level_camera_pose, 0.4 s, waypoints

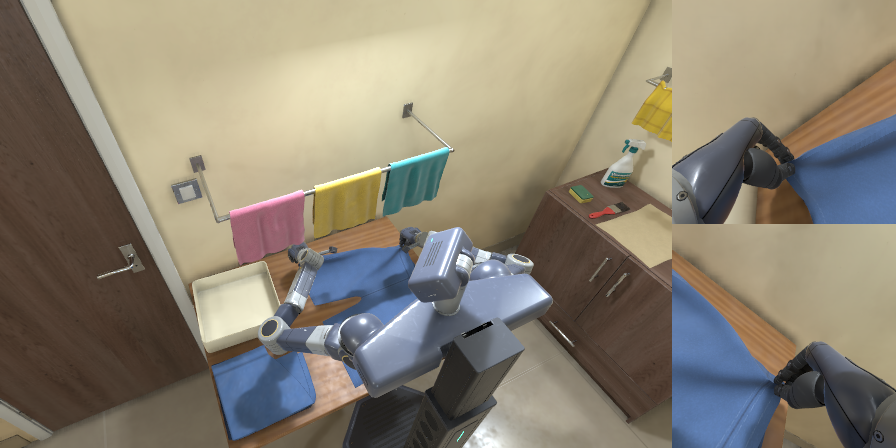R 294 1310 1136, -9 98 19, -41 -21 88, 0, tips 15 41 125, 22 53 127, 3 49 125, -13 47 121, -28 49 110. L -138 1293 1046, -9 98 20, 41 21 -88, 0, tips 16 -36 125, 21 -51 126, 9 -51 126, -12 -47 122, -28 -49 109. Base. Camera 2159, 0 72 70, 100 0 0
R573828534491598519459479588000t500500500i500500500m500500500r500500500l500500500 L465823511491598520541521412000t500500500i500500500m500500500r500500500l500500500 B500500500

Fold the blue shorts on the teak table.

R576822529485594530460466585000t505538479i497475488m502491494l500501500 L470813502486594531540534415000t505460479i498524488m496513493
